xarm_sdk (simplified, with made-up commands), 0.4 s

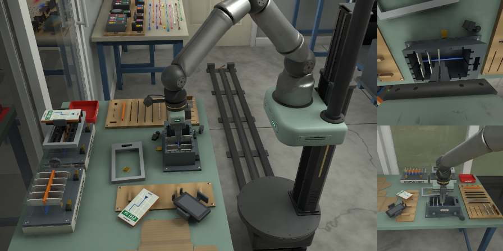R 521 287 916, -6 0 -100, 0 -100 0, 2. Base. Camera 571 1276 1674, -7 -81 -58, -100 8 1
arm.set_servo_cartesian([521.0, 286.9, 915.8, -179.8, 3.4, -0.1])
arm.set_gripper_position(14)
base.move(0.0, 0.0, 0.0)

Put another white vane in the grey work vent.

arm.set_servo_cartesian([521.2, 287.2, 910.8, -180.0, 0.4, -0.4])
arm.set_gripper_position(0)
